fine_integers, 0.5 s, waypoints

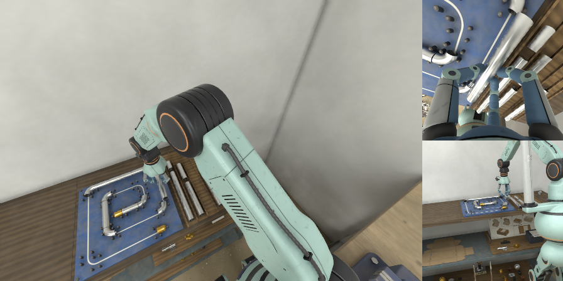R 509 195 872, 3 -1 -100, 1 -100 1, 21, tips 0 -24 146, 11 11 143, -11 11 143. Base. Camera 45 173 1528, 63 -32 -71, -45 -89 0
50922,19534,87152,31353,120,537,2094,0,-2401,14609,1099,1111,14290,-1132,1096,14289,0,0,0

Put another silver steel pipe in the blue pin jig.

51498,20661,86832,31398,118,593,626,0,-1142,14113,655,400,13958,-617,295,13897,1,-3,0
